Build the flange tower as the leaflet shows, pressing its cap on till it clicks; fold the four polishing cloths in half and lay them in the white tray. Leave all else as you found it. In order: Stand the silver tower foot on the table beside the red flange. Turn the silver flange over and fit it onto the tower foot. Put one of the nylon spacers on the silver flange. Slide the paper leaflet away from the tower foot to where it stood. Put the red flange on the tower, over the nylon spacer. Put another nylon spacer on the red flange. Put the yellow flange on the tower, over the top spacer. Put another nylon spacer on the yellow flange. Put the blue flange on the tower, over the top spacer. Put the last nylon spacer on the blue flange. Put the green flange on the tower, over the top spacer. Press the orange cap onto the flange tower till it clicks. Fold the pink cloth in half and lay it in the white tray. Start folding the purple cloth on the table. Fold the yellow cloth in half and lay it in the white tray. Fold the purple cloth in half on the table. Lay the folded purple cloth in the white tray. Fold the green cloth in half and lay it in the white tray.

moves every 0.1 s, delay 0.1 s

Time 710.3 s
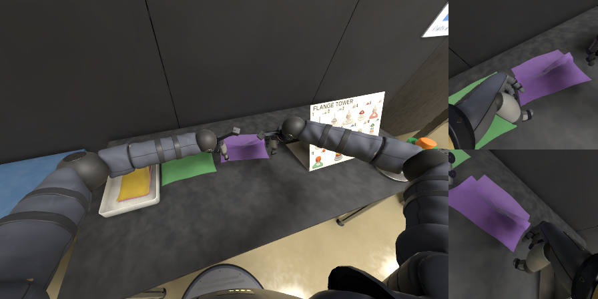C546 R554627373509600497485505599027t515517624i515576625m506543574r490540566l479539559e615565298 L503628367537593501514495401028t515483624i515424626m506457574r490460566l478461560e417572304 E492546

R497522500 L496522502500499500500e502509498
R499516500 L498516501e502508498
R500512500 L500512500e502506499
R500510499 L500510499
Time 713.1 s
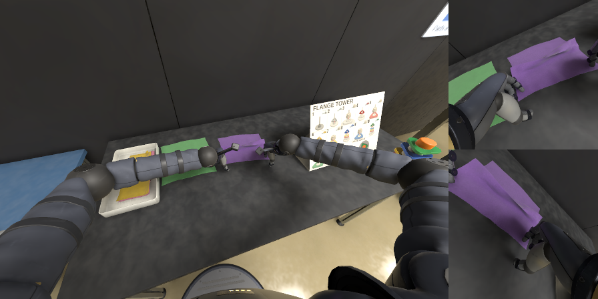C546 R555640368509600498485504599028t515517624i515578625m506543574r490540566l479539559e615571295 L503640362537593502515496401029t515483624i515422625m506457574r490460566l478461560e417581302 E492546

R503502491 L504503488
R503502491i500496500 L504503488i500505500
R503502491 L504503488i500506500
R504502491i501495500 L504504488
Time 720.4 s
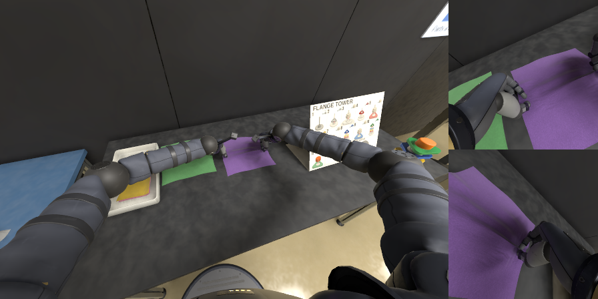C546 R553641389509600500482502598000t515538623i517553623m506544565r490542558l479541553e604574305 L503641380537593505517498402000t516464623i516442624m507457571r490459563l479461557e426581304 E492546

Rt502513496m500501498
Rr500501499 Lr500500501
Ri501489496
Rt501513495 L500502500m500500501
R501500501i502488495 L500498500
R501498501t501514495 L500493500
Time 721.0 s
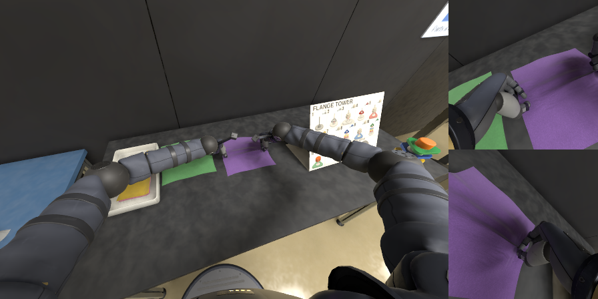C546 R553641389509600500482502598000t515538623i517553624m506545563r490543556l478541551e604574305 L503641380537593505517498402000t516465623i516442624m507457572r490459564l479461558e426581304 E492546

R501496501t502514495 L501488501
R501493500 L502485501l500500501
R500492500 L503488501t500505501i500495501
R499493500 L503493501t499514501i499486501m499500501r500501501
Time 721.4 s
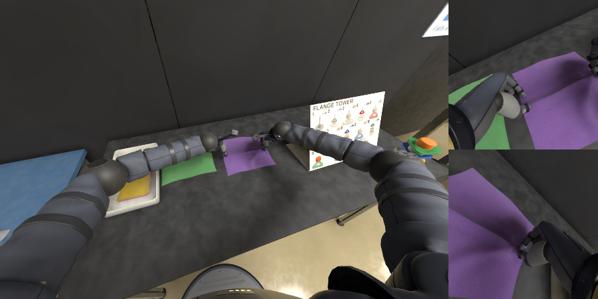C546 R553639389509600499482502598000t515539623i517553624m506545562r490543556l478541551e605573305 L503636380537593505518498402005t515468624i515439625m507457573r490459564l478461558e425579305 E492546

R499496500 Lt500520500i500481500l501500501
Li500484500r500500501
Lr500500501
hold
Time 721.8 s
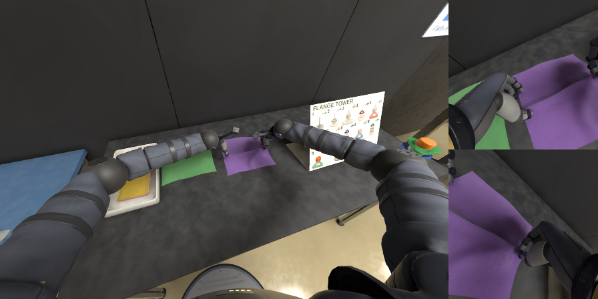C546 R553637389509600500482502598000t515539623i517553624m506545562r490543556l478541551e605572305 L504635380537593504518498402031t515485624i515421625m506457574r490460565l479461559e425578305 E492546

hold
hold
R500500500 L500501500t500494501i500504500
L500502499
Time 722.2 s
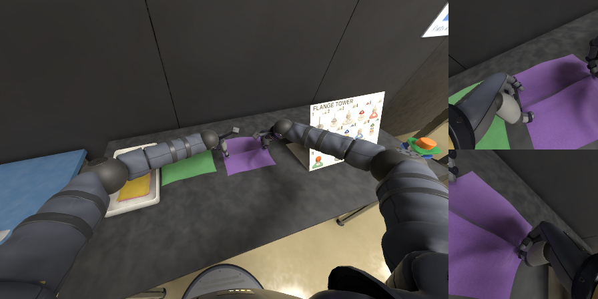C546 R553637389509600500482502598000t515539623i517553624m506545562r490543556l478541551e605572305 L504635380537593504518498402036t515488624i515418626m506457574r490460566l479461560e425578305 E492546

L501504499t500495500i500505500
L501505500t500497499
L501505500t500491499i500509499m500500498r500500498l500500498
L501505499t500498500i500504500m501500500r500500499l500500499
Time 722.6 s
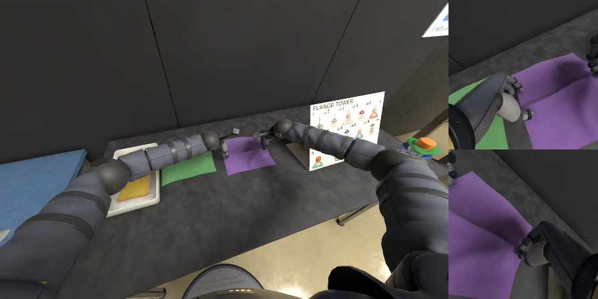C546 R553637389509600500482502598000t515539623i517553624m506545562r490543556l478541551e605572305 L504636380537593504518498402027t515482624i515423626m506457574r490460566l479461560e426579305 E492546

L500506499t500502501i500499500m500500501r500500501l500500501
L500507500t500505500r500500501l500500501
L500505500
L500503500
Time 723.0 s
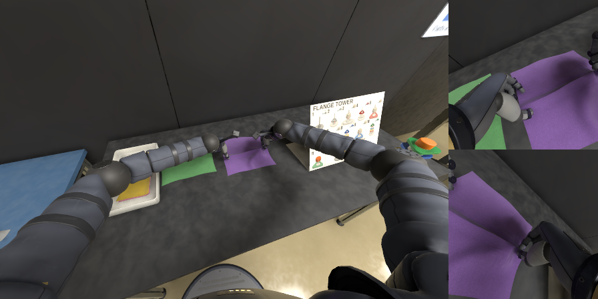C546 R553637389509600500482502598000t515539623i517553624m506545562r490543556l478541551e605572305 L504639380537593504518498402027t515482624i515424626m506457574r490460566l479461560e427580304 E492546

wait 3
L500500500
L500501500
L500502500
hold
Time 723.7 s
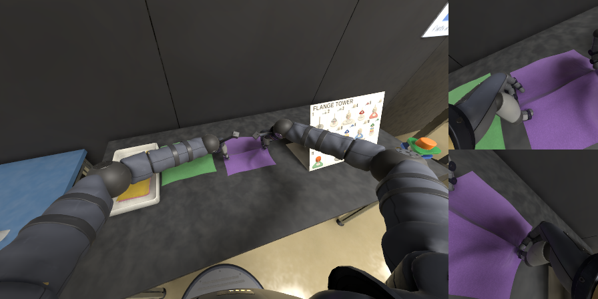C546 R553637389509600500482502598000t515539623i517553624m506545562r490543556l478541551e605573305 L504640380537593504518498402028t515483624i515423626m506457574r490460566l479461560e427581304 E492546

L500501499
L500501499
L500501500
L500502500
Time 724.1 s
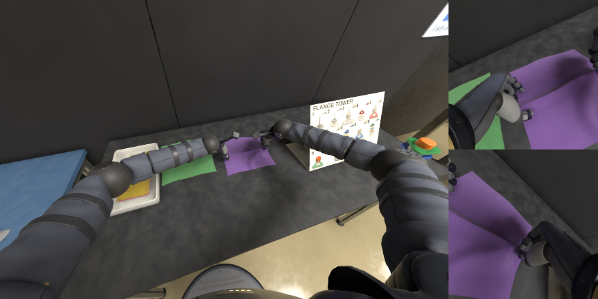C546 R553637389509600500482502598000t515539623i517553624m506545562r490543556l478541551e605572305 L504640380537593505518498402028t515483624i515423626m506457574r490460566l479461560e427581304 E492546

hold
L500503500i499500500
Li499501500
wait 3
L500503499t500495500i500505500
L500503498
L500503497
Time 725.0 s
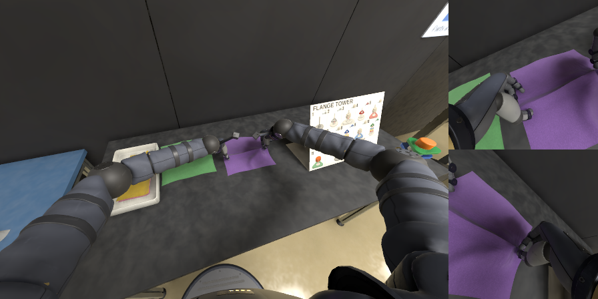C546 R553637389509600500482502598000t515539623i517553624m506545562r490543556l478541551e605573305 L504640380537593505517499402025t515481624i515424626m506457574r490460566l479461560e427582304 E492546

L500503496t500497500i500506499
L500503496t500497500
L501503496
L501503496t500497500i500505500
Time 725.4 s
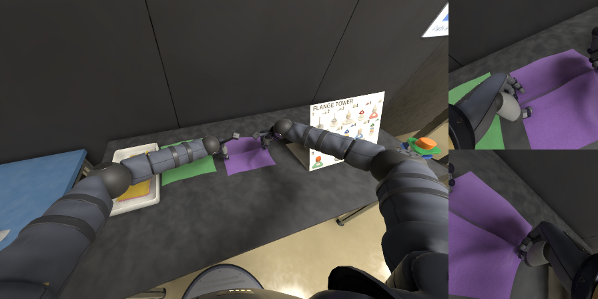C546 R553637389509600500482502598000t515539623i517553624m506545562r490543556l478541551e605573305 L504640379537593505517499402020t515477624i515426625m506457574r490460566l479461560e427582304 E492546

L500503496t500497500
L500503496i500502500
L500504496t499497500i500501499
L500504496t499497500
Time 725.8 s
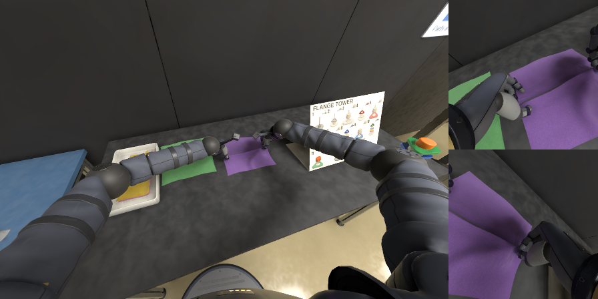C546 R553637389509600500482502598000t515539623i517553624m506545562r490543556l478541551e605573305 L504640378537593505517499402018t516474624i515424626m506457574r490460566l479461560e426582304 E492546

Li500501500
L500503497t500497500i500500501
Lt500497500
L500504498i500501500
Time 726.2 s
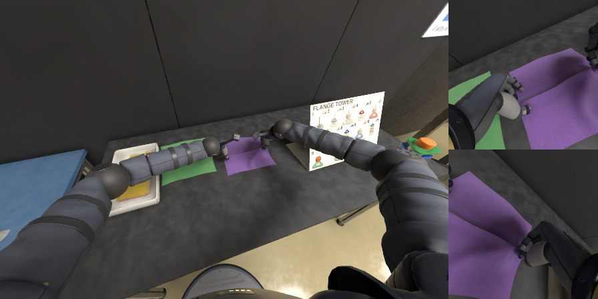C546 R553637389509600500482502598000t515539623i517553624m506545562r490543556l478541551e605573305 L505640377537593505517499402016t515470624i515421626m506457574r490460566l479461560e426582304 E492546

Lt500498500
Lt500498500
Li500501499
Lt500498500
Lt500498500
Lt500497500i500500501
hold
Lt500497500
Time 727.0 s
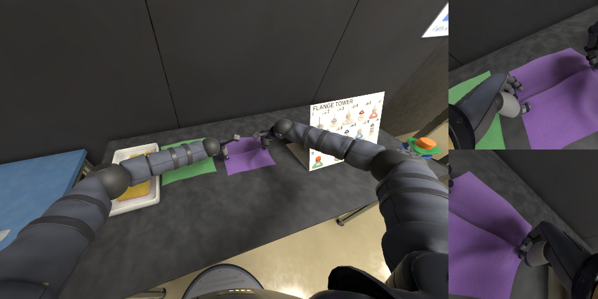C546 R553637389509600500482502598000t515539623i517553624m506545562r490543556l478541551e605573305 L505640377537593505517498402014t515467624i515419625m506457574r490460566l479461560e426582304 E492546

Lt500497500
L500503500
Lt500497500
Lt499497500
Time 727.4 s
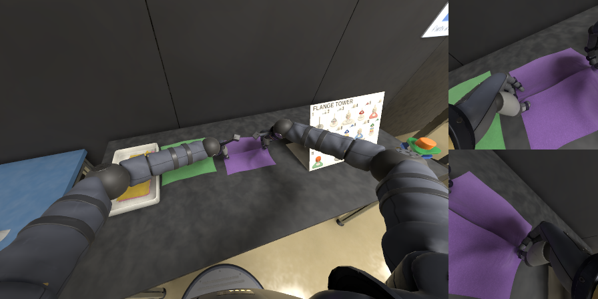C546 R553637389509600500482502598000t515539623i517553624m506545562r490543556l478541551e605573305 L505640377537593505518499402010t516463624i515420626m506457574r490460566l479461560e426582304 E492546

Lt499497500
L500502500t499497500
Lt500496500
Lt500496500
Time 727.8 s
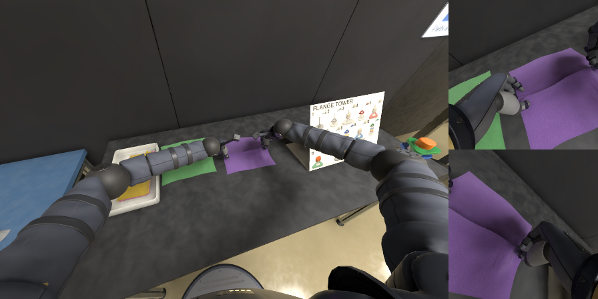C546 R553637389509600500482502598000t515539623i517553624m506545562r490543556l478541551e605573305 L505640377537593505518498402007t515461625i515420626m506457574r490460566l479461560e426582304 E492546

Lt500494500
hold
hold
Li500502499
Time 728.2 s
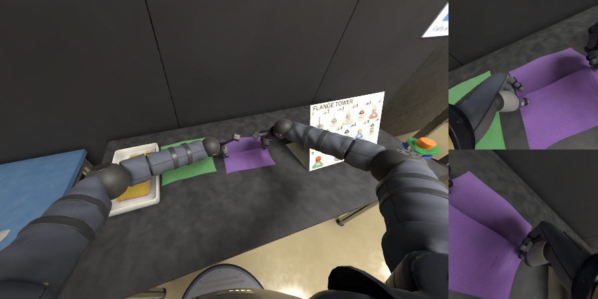C546 R553637389509600500482502598000t515539623i517553624m506545562r490543556l478541551e605573305 L505640377537593505518498402002t516455625i515420626m506457574r490460566l479461560e426582304 E492546

Lt500492497i501511498m500500499r500500499l500500499
Lt501485494i502519497m501500497r500500497l500500497
Lt501481492i502523496l501500497
Lm500500497r500500497
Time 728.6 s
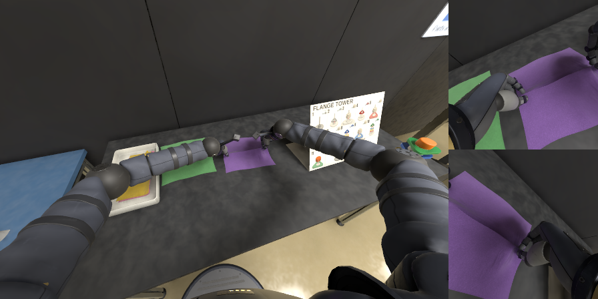C546 R553637389509600500482502598000t515539623i517553624m506545562r490543556l478541551e605572305 L505641377537593505517498402000t517447622i516431624m506457573r490460564l478461558e426582304 E492546

Lm500500497r500500497l501499498
Lt501487494i501515496m500500497l501499498
Lm500500497r500500497l500500498
Lm500500497r500500497l500500498
Lm500500497l500500498
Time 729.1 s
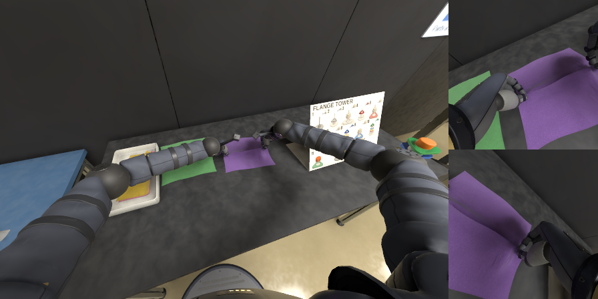C546 R553637389509600500482502598000t515539623i517553624m506545562r490543556l478541551e605572305 L505640377537593505517498402000t516445622i516432624m506455570r490460561l479460555e426582304 E492546

Lm500500497r500499497l500499498
Lm500500497l500499498
Lm500500497
R500499500 L499500499m500500497r499499499l500499499
L499498499m500500497
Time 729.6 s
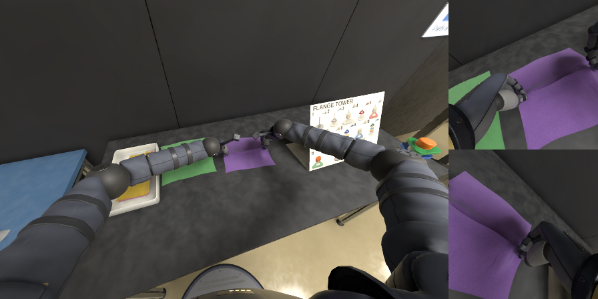C546 R553637389509600500482502598000t515539623i517553624m506545562r490543556l478541551e605573305 L505640377537593505517498402000t516445622i516432624m506455567r491459557l479459552e426582304 E492546

R500497500 L500495500r499498499
R500494500 L500491500t501488495i502514496m500500497
R500492500 L500488500t500494498i501508498
R499491499 L500487500t500498499i501504499
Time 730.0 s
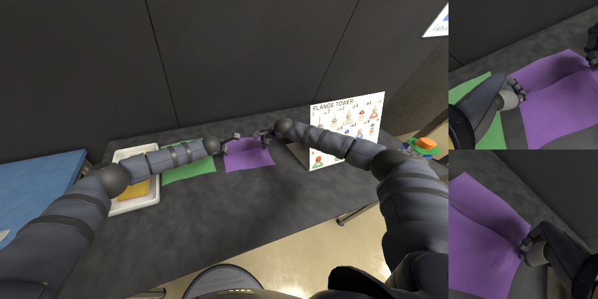C546 R553636389509600500482502598000t515539623i517553624m506545562r490543556l478541551e605572305 L505638377537593504517498402000t516445622i516433624m506454565r490458556l478458551e425581304 E492546

R499490499 L501486501t499497499i500503500
R500489500 L501485501t498507502i499496501m500502501r500500502l500501502
R500492500 L500489500i499501501m500503510r500502510l501503508
Lt499510502i500502501l501502508
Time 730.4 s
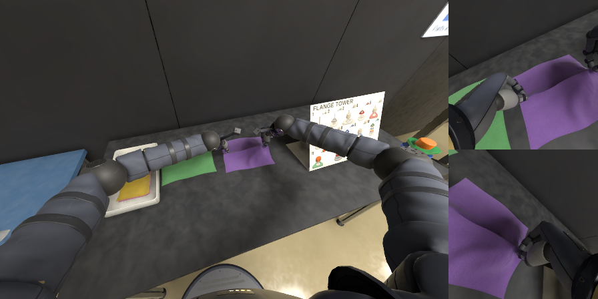C546 R553632389509600500482502598000t515539623i517553624m506545562r490543556l478541551e606570305 L505632377537593505518498402000t516447623i516434625m506454564r490457556l478459551e425579305 E492546

L500499500
R500499500 Lt500504500i500505500
R500500500 L500500500i500506500
L500500497t500516500i499498500
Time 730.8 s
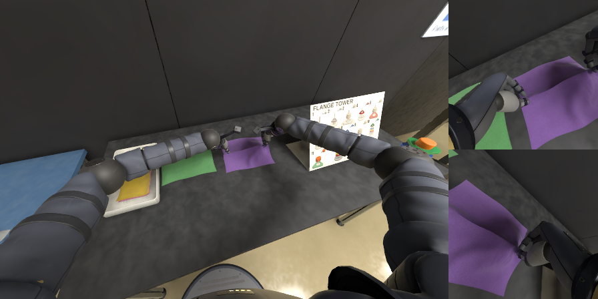C546 R553631389509600500482502598000t515539623i517553624m506545562r490543556l478541551e606570305 L505631377537593504517498402000t515456625i516436626m506457574r490459566l479461559e424578305 E492546

L501501492t500524500i500488500
L501502487t500524500i500485500
L502503483499500500500
L503504480
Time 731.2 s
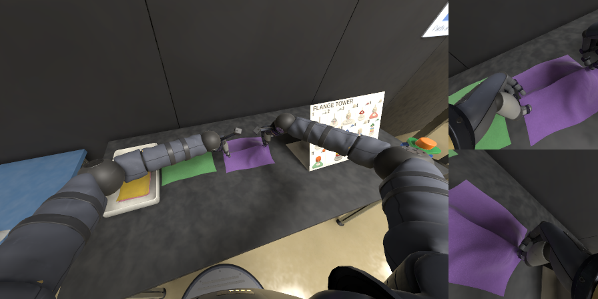C546 R553631389509600500482502598000t515539623i517553624m506545562r490543556l478541551e606570305 L505632374537593505518498402019t515476625i515429626m506457574r490459566l479461559e423579304 E492546

L503504479
L503503479
L503503479499500500500e495502498
L503504479e496502498
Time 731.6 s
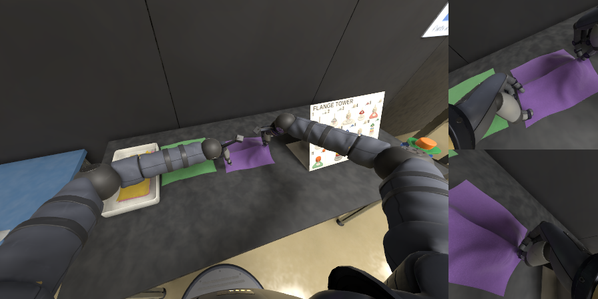C546 R553631389509600500482502598000t515539623i517553624m506545562r490543556l478541551e606570305 L506633365537593504518497402027t515483625i515424626m506457574r490459566l479461559e420582302 E492546

L503504480499500500500e496503497
L503505482
L502506486
L502507491
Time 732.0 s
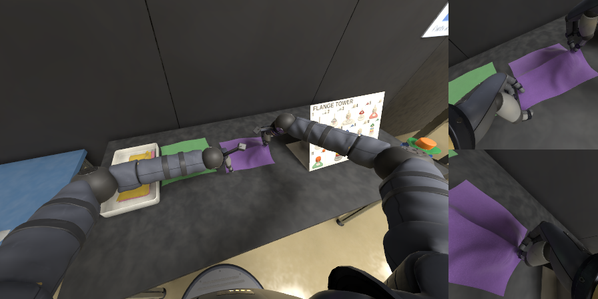C546 R553631389509600500482502598000t515539623i517553624m506545562r490543556l478541551e606570305 L508635357537593503518496402027t515483625i515424626m506457574r490459566l479461559e418583301 E492546

L501509495
L501509497
L501507499
hold
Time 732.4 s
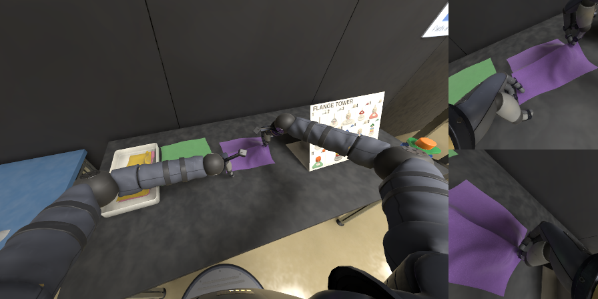C546 R553631389509600500482502598000t515539623i517553624m506545562r490543556l478541551e606570305 L508639354537593503518496402027t515483625i515424626m506457574r490459566l479461559e418586300 E492546

L500501500
hold
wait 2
L500501500
hold
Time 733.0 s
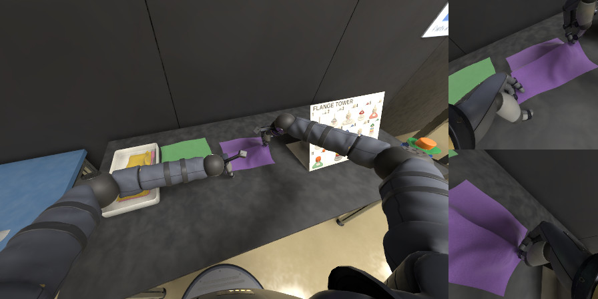C546 R553631389509600500482502598000t515539623i517553624m506545562r490543556l478541551e606570305 L508640354537593503518496402027t515483625i515424626m506457574r490459566l479461559e419586300 E492546

L500501499
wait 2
L500501500
hold
L500501498
L501502495
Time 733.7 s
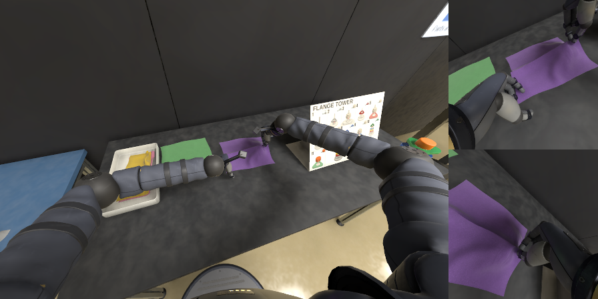C546 R553631389509600500482502598000t515539623i517553624m506545562r490543556l478541551e606570305 L508640354537593503518496402027t515483625i515424626m506457574r490459566l479461559e419587300 E492546

L501502493
L501502491499500500500i499502499
L502502491
L502502492i499504499
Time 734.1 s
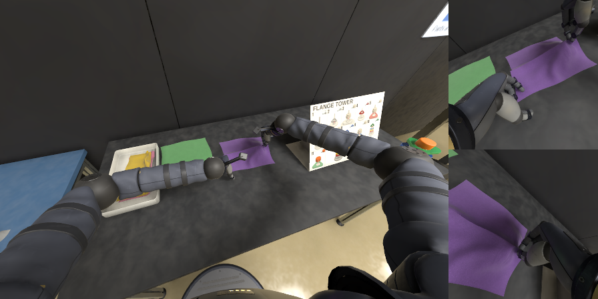C546 R553631389509600500482502598000t515539623i517553624m506545562r490543556l478541551e606570305 L509640351537593503518496402029t515483625i515421626m506457574r490459566l479461559e418587299 E492546

L502502491i500505500
L501502491i500505500
L501502491i500505500
L502502491i500505500
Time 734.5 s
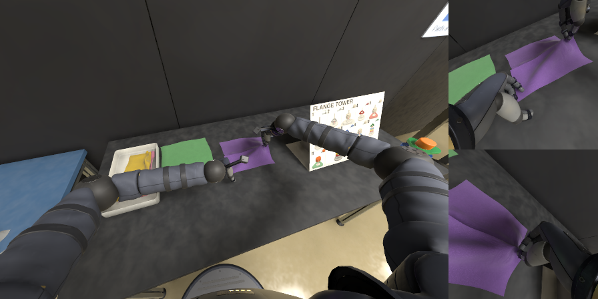C546 R553631389509600500482502598000t515539623i517553624m506545562r490543556l478541551e606570305 L509640348537593503518496402029t515483625i515422625m506457574r490459566l479461559e418588299 E492546

L502502492i500505500
Li500505500
Li500506499
hold
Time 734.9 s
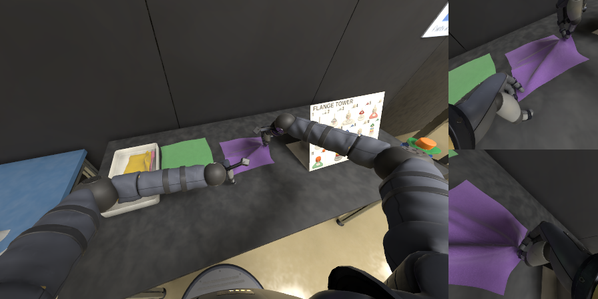C546 R553631389509600500482502598000t515539623i517553624m506545562r490543556l478541551e606570305 L510640346537593503518496402028t515483625i515424625m506457574r490459566l479461559e418589298 E492546

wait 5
L500497499i501503500
L500492499
L500486502i500500501
L499484506i500497501
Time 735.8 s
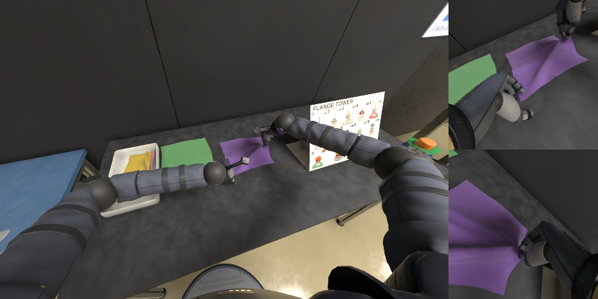C546 R553631389509600500482502598000t515539623i517553624m506545562r490543556l478541551e606570305 L509638346537593503518496402026t515483625i516427625m506457574r490459566l479461559e418588298 E492546

L497489515
L495494524i500498500e502491505
L495497529e503492505
L495498531501500500500e504493505
